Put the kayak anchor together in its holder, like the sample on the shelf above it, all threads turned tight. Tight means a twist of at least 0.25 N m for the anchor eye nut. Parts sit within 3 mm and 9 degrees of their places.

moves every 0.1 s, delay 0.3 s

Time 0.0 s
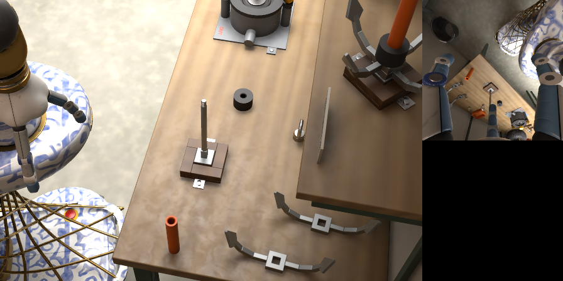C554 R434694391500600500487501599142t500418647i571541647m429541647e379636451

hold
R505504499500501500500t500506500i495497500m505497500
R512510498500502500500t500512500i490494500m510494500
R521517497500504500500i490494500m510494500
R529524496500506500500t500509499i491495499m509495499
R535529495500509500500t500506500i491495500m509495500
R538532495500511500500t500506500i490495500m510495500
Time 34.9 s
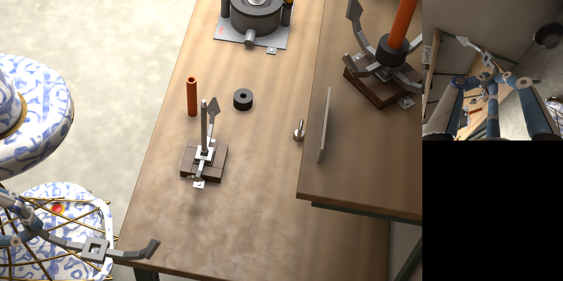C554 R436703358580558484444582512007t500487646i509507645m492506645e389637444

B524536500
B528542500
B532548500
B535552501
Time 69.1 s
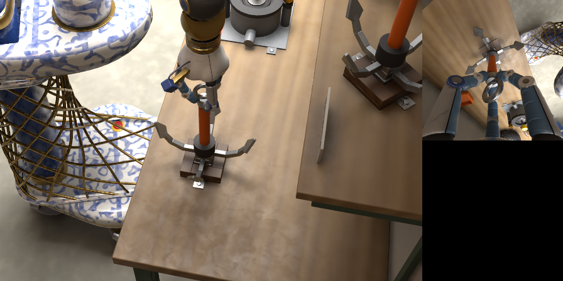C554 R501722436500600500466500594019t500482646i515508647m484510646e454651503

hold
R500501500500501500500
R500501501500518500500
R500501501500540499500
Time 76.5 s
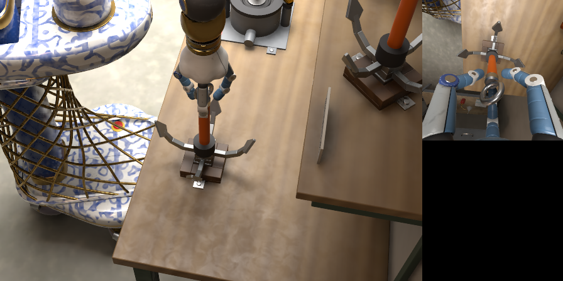C554 R501723437501600499589499455037t500474646i523513646m477513647e461652508

R500499500500445500500
R500500500500445500500m502499499
R499500500500444500500t500504499i495497498m507496497
R499500500500444500500t500499500i499500500m501499499
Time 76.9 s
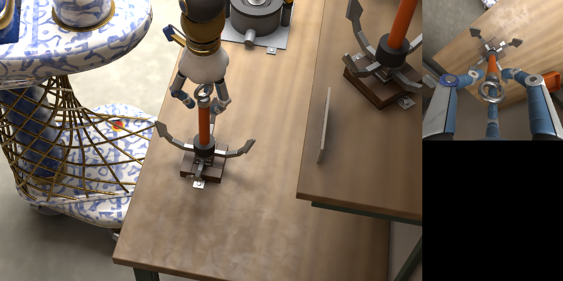C554 R501723437501600500589499545037t500474646i523513646m477513647e457652505

R500499500500445500500t500504499i495497498m505497498
R500499500499445500500t500499501i501501501m498501501
R500500500499444500500t500503501i498499501m501499501
R500500500500455500500t500503501i499499502m501499502
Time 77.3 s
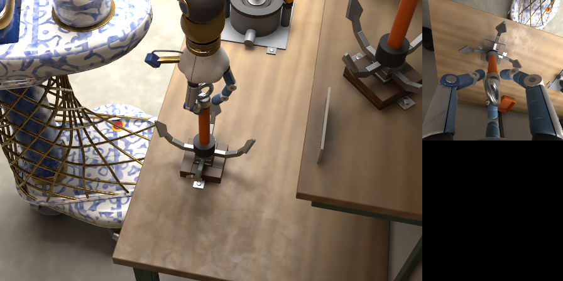C554 R501723437500600500536500593031t500475646i521512645m481511645e455651503

R500500500500477500500t500504500i497498501
R500500500t500505500i496497500m504498500
Rt500505500i495497500m505498500
Rt500505500i495497500m505498500
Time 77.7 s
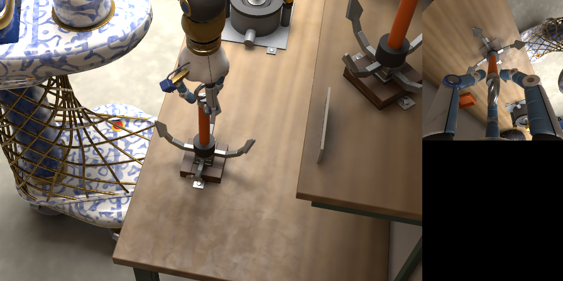C554 R501723437500600500467500594028t500478647i520512647m481510646e452651501

Rt500502499i496498498m504498498
R500500500500502500500t500508496i488493493m512493493
R500501500500521500500t500514492i480489487m520489487
R500500500500543500500t500517491i478487486m522488486
R500499500500553500500t500516492i478489487m520487487
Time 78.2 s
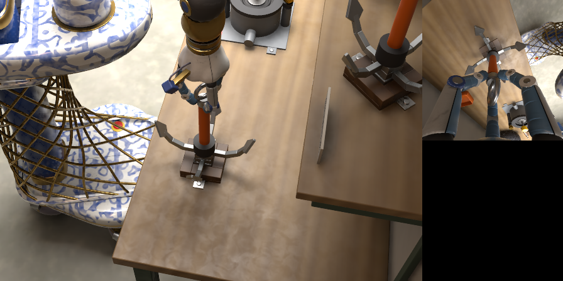C554 R501723437500600500465501594022t500482647i517510648m483509648e452651501

R499499500500555499500
R499499500500556499500t500515492
R500499500500556500500i478490487
R500499501500555500500
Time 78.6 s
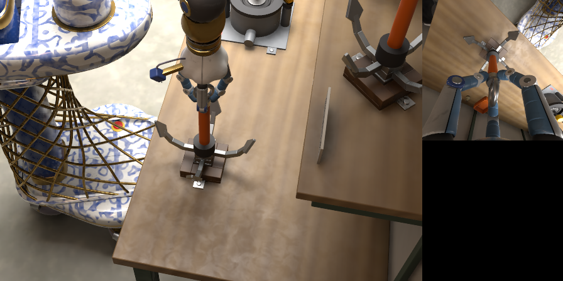C554 R501724437500600500527500596019t500483646i517508646m486510646e454651503

R500499501500555500500
R500499501500556500500
R500499501500556500500
R500499501500556499500e510502507
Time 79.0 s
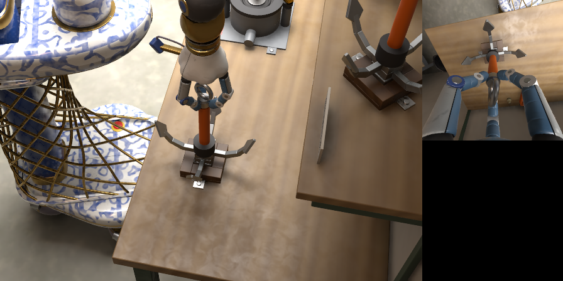C554 R501724437501600499589500545019t500483646i516508646m485509646e457651505

R501499501500556499500
R501499501500555500500
R500500501500555500500
R501500501500556500500i478491487m519486487
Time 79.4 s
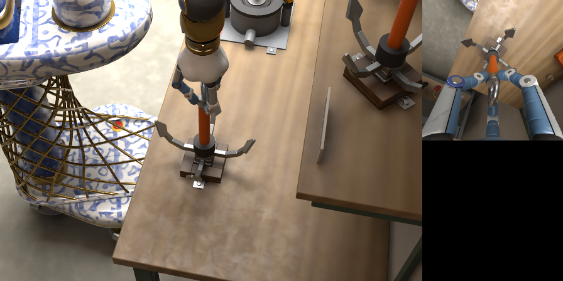C554 R501724437501600499593499464019t500483646i516508646m485509646e461652508

R501499501500556500500
R501499500500556500500
R501500501500556500500
R501500501500555500500
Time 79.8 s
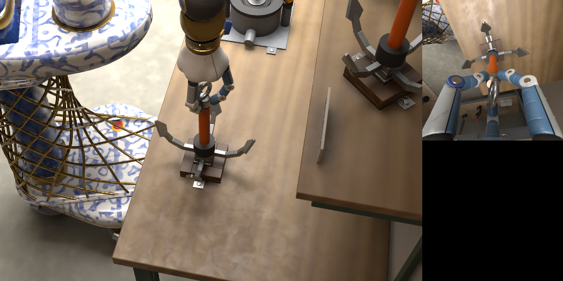C554 R501724437500600499545499411019t500483646i516509646m485509646e463653510

R501499500500555500500
R501499500500556500500
R501500500499556500500
R501500500499555500500e513507506
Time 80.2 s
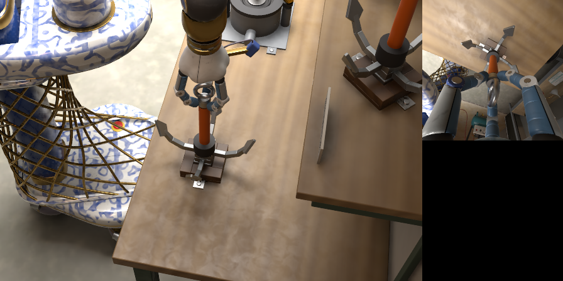C554 R501724437499600499464499407019t500483646i516509646m484509646e468655511

R501499500500555500500
R501500500500556500500
R500500500500556500500t500512494i482492490m516489490
R500500501500555500500t500505498i493497497m507496497
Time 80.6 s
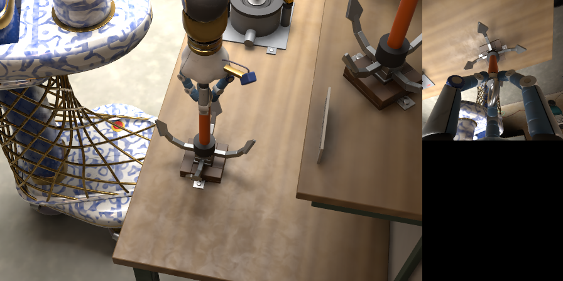C554 R501724437499600499404499473019t500483646i516509646m484509646e474658513

R500500500500550500500t500499500i501500500m499500500
R500500500500514500500i501501500m499500500
R500500500500471500500t500498500i500501500m498500500
R500499500500449500500t500498500i500501500m498501500
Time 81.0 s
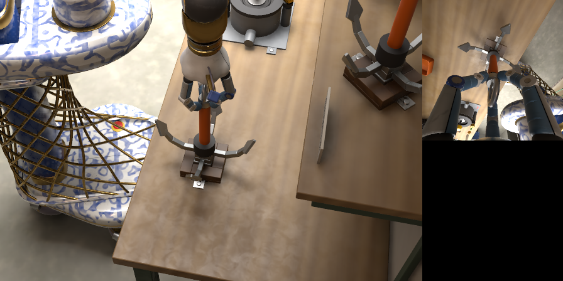C554 R501724437500600500415500552020t500483646i517510646m485510646e478661514

R500499500500445500500t500495500i503501499m495503500
R499499500500445500500t500494500i505502499m494504499e492494498
R499500500500444500500t500494501m495503500
R500500500500444500500i503501500m497502500
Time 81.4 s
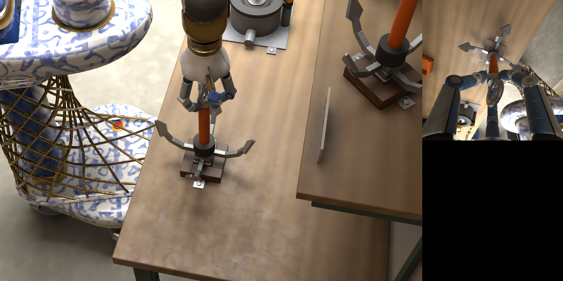C554 R501724437500600500401500514026t500481646i519512647m482510647e474659513

R500499500500445500500i501500501m499500501
R499499500500445500500t500499500
R499500500500444500500
R499500499500444500500
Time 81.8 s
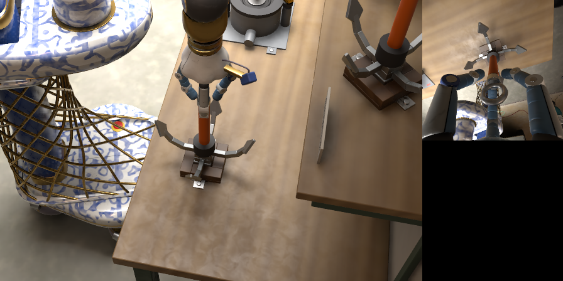C554 R501724437499600500417499445036t500475647i523513646m477513646e471657512

R500499499500445500500
R500499500500445500500
R500499500500445500500
R500500500500445500500
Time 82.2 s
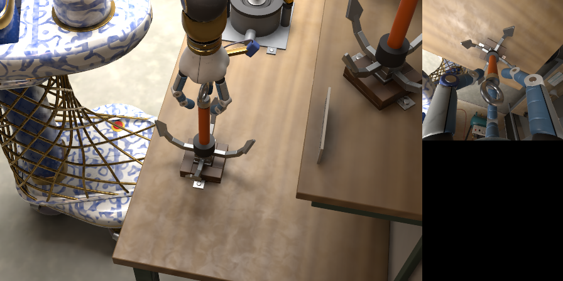C554 R501724437499600499485499401037t500474647i523513647m477513647e467654511

R500500500500444500500
R500499500500444500500
R500500500501445500500
R500500500500445501500
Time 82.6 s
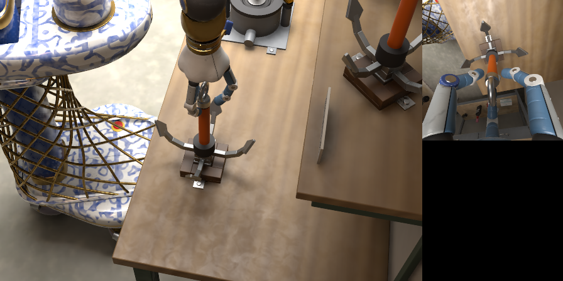C554 R501724437500600499563499422037t500474647i523513647m477513647e462652509

R500500500500444500500
R499499500500444500500
R499499500500445500500t500501500i498499500m502500500
R500500500500445500500t500503499i495498498m505498498
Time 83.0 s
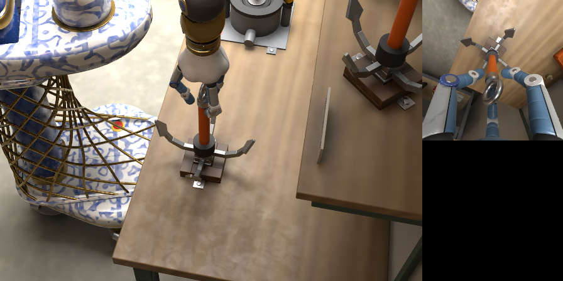C554 R501724437500600499600499494037t500474647i523513647m477513647e459652506

R500500500500445500500t500501500i499500500m502500500
R500500500500444500500
R500500500500444500500t500501501i500500501m500500501
R500500500500445500500t500504500i496498500m504497500
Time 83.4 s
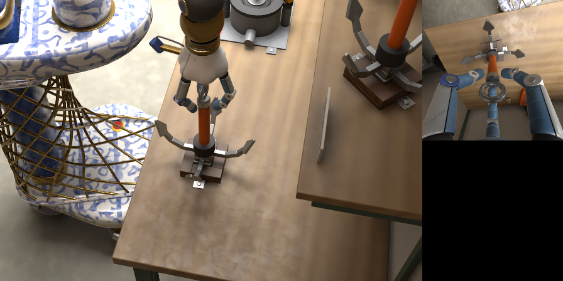C554 R501724437501600500571500570035t500475646i522512647m478513647e455651504

R500500500500447500500t500505500
R499500500499465500500t500506500i495497500m505497500
R500500500499487500500t500505500i496497500m504497500
Rt500505500i496497500m501500500
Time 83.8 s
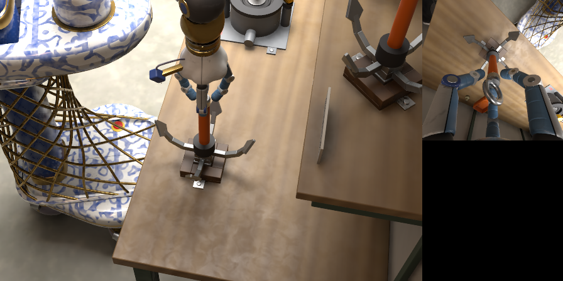C554 R501724437500600500486500599029t500477647i520512647m481511647e452651501

Rt500501499i499499499m502499499
Rt500506497i491495495m510495495
Rt500512494i483490490m518489490
R500500500500511500500t500517491i478487486m523487486
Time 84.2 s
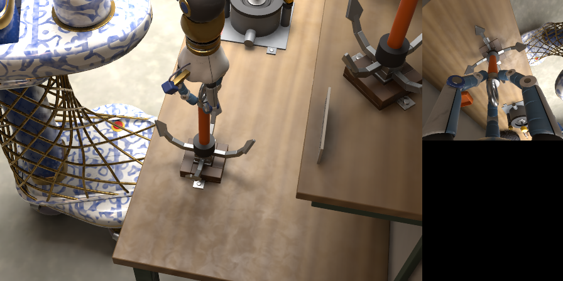C554 R501724437500600500465501594023t500482647i517510647m482510647e451651501

R499499500500532500500
R499499500500549500500i478489487m521487487
R499499500500555500500
R499499500500556500500
R500499501500556500500e509500507
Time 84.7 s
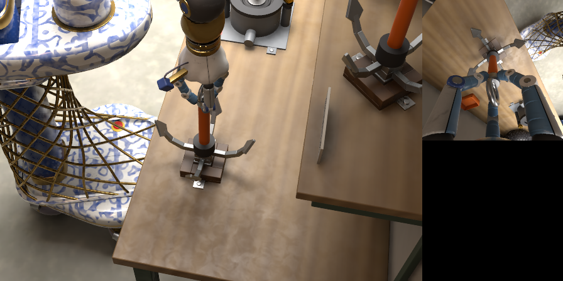C554 R501724437500600500486500599019t500483646i516508646m485510646e452651502

R500499501500556499500
R500499501500555499500
R500499501500555500500
R500499501501556500500
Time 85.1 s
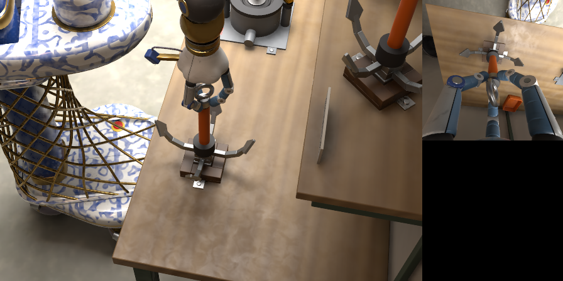C554 R501724437500600499571500570019t500483646i516509646m485509646e456651505

R500499501501556500500
R500499501500555500500
R501499501500555500500
R501499501500556500500i478490487
